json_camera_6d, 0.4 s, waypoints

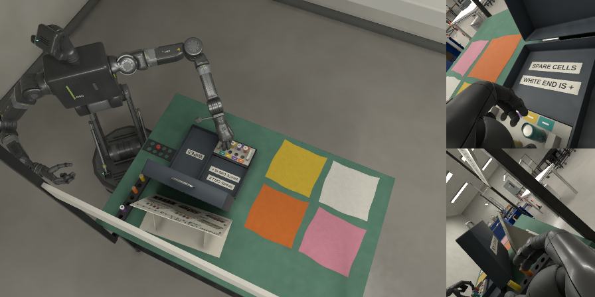R -724 102 1716, 92 -36 17, 39 82 -41, 36, tips 15 21 124, 24 72 125, 6 72 125, -10 40 66, -21 39 60. L -1 -25 1874, 3 48 88, -44 -78 44, 38, tips 15 -20 125, 24 -73 125, 6 -73 125, -10 -40 66, -21 -39 60. Base. Camera 2564, -1 -45 -90
{"right": {"position": [-0.724, 0.102, 1.716], "rotation": [-0.008, -0.447, -0.894, 0.394, 0.821, -0.414], "gripper": 0.036, "thumb": [0.015, 0.021, 0.124], "index": [0.024, 0.072, 0.125], "middle": [0.006, 0.072, 0.125], "ring": [-0.010, 0.040, 0.066], "little": [-0.021, 0.039, 0.060]}, "left": {"position": [-0.001, -0.025, 1.874], "rotation": [-0.899, 0.397, -0.185, -0.437, -0.784, 0.441], "gripper": 0.038, "thumb": [0.015, -0.020, 0.125], "index": [0.024, -0.073, 0.125], "middle": [0.006, -0.073, 0.125], "ring": [-0.010, -0.040, 0.066], "little": [-0.021, -0.039, 0.060]}, "base": [0.000, 0.000, 0.000]}

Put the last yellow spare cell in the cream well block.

{"right": {"position": [-0.725, 0.102, 1.716], "rotation": [-0.009, -0.448, -0.894, 0.394, 0.820, -0.415], "gripper": 0.036, "thumb": [0.015, 0.021, 0.124], "index": [0.024, 0.073, 0.125], "middle": [0.006, 0.072, 0.125], "ring": [-0.010, 0.041, 0.066], "little": [-0.021, 0.039, 0.060]}, "left": {"position": [-0.047, -0.067, 1.864], "rotation": [-0.898, 0.398, -0.186, -0.439, -0.794, 0.420], "gripper": 0.038, "thumb": [0.015, -0.020, 0.125], "index": [0.024, -0.073, 0.125], "middle": [0.006, -0.073, 0.125], "ring": [-0.010, -0.041, 0.066], "little": [-0.021, -0.039, 0.060]}, "base": [0.000, 0.000, 0.000]}
